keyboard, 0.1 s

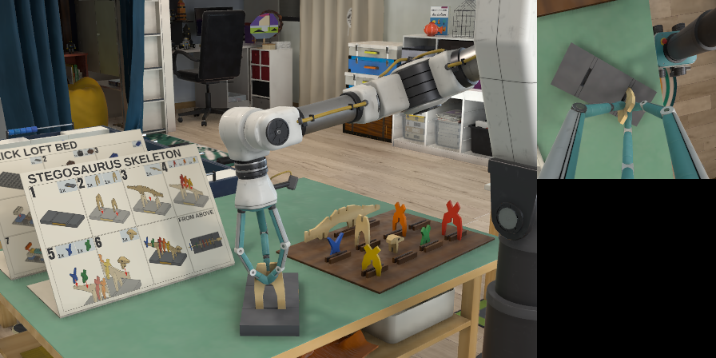R -8 529 1187, 13 99 -3, -4 -3 -100, 0, tips 0 -8 197, 2 5 197, -2 5 199. Base. Camera 1377, 0 27 96, 100 1 0

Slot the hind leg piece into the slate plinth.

> r1 index 1 0 -1 middle -1 0 -1
